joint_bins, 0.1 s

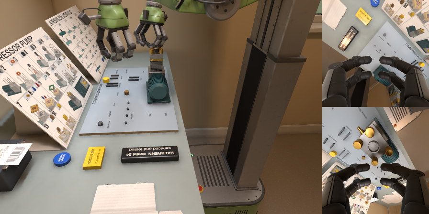R joints -28 -39 71 79 146 120 27, 396 4 1011, 16 21 -96, -79 61 1, 21, tips 19 -18 130, 18 18 130, -18 18 131, -18 -18 130. L joints 6 -14 70 59 114 155 -121, 490 239 1054, 0 0 -100, 65 -76 0, 15, tips 19 15 131, 18 -16 131, -18 -15 130, -18 15 130. Torso joints 848. Base. Camera 390 846 1278, -4 -83 -55, -100 5 0

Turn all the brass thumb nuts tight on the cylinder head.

128 129 126 127 129 125 129 42 128 128 128 128 128 128 128 128 128 128 128 128 128 128 128 128 128 128 128 30 128 128 128 128 128 128 128 128 128 128 128 128 128 128 128 128
